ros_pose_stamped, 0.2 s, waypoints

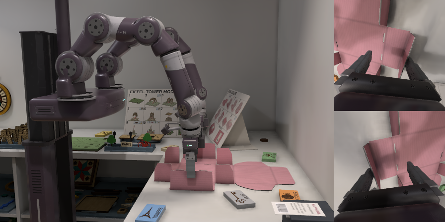R 450 -148 836, 1 25 -97, -1 97 25, 94. L 449 167 837, 1 -24 -97, 2 97 -24, 94. Base. Camera 551 -1348 1208, -15 98 -15, 99 15 -2
right_pose: {position: {x: 0.4498, y: -0.1481, z: 0.8364}, orientation: {x: -0.004, y: 0.992, z: 0.124, w: 0.004}}
right_gripper: {position: 0.0939}
left_pose: {position: {x: 0.4494, y: 0.1674, z: 0.8366}, orientation: {x: 0.008, y: 0.993, z: -0.121, w: 0.004}}
left_gripper: {position: 0.0937}
base: {forward: 0.0000, left: 0.0000, turn_left: 0.000}

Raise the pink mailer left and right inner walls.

right_pose: {position: {x: 0.4511, y: -0.1600, z: 0.8157}, orientation: {x: -0.004, y: 0.997, z: 0.077, w: 0.005}}
left_pose: {position: {x: 0.4503, y: 0.1793, z: 0.8159}, orientation: {x: 0.008, y: 0.997, z: -0.075, w: 0.001}}
base: {forward: 0.0001, left: 0.0001, turn_left: 0.000}
